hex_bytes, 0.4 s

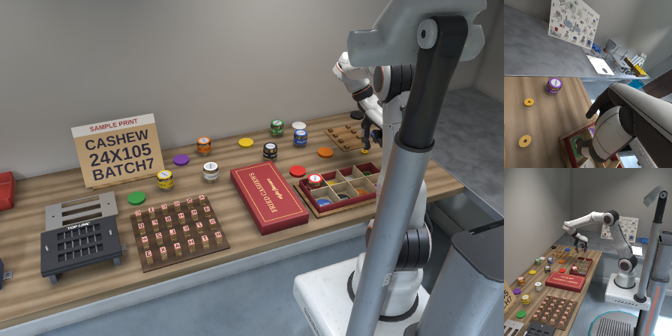R 424 807 1165, -1 100 -2, 87 0 -50, 33, tips 21 29 176, 22 104 178, 9 62 105, -14 57 93, -31 56 84. Camera 914, 0 61 79, 100 -1 0

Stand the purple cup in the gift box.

BECACD7F5807804728C1B8008008008008008008008008008008008007F97F280B
